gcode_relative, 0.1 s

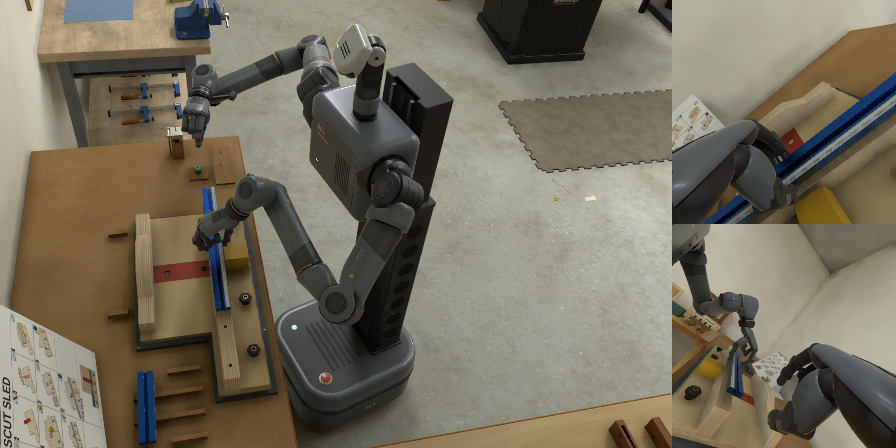R 373 -348 208, 38 55 -74, 42 61 67, 20, tips 17 21 124, 26 71 125, 6 44 75, -13 40 67. L 452 -35 128, 0 -1 -100, -95 30 0, 31, tips 16 -23 123, 26 -71 124, 6 -71 124, -14 -43 56. Base. Camera 848 1089 1454, -39 -57 -72, -87 49 8

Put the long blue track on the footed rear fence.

T1 G91 G1 X0.0 Y0.0 Z0.0 A0.0 B0.0 C0.0 S20.4
T2 G91 G1 X0.1 Y-0.1 Z-2.9 A0.0 B0.0 C0.0 S16.1
